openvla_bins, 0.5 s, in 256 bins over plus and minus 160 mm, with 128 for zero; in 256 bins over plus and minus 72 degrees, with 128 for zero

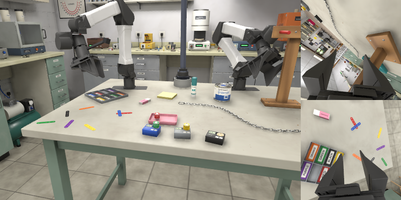R -215 -109 885, 34 94 -9, -26 0 -97, 48. L 471 -85 883, -13 81 -58, 86 38 33, 75. Camera 322, -1 -94 -33

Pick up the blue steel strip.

154 155 93 124 71 133 124 128 128 128 128 128 128 255
